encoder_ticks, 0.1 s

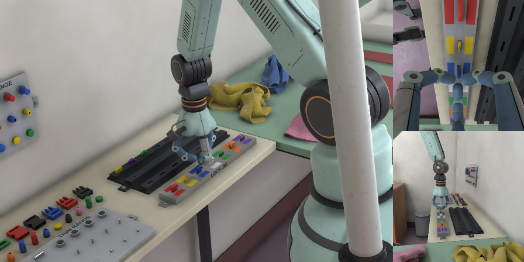R joints 30 33 118 10 22 7, 352 -220 47, 0 0 -100, 69 -72 0, 10, tips 0 -14 131, 10 7 131, -11 5 131. Torso joints 277. Base. Camera -175 1067 855, 34 -82 -46, -94 -34 -7
2389,2428,3386,2162,2303,2130,10,0,-14,131,10,7,131,-11,5,131,277,0,0,2048

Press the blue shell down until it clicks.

2386,2428,3386,2161,2303,2133,20,0,-18,132,15,10,132,-16,8,133,277,0,0,2048
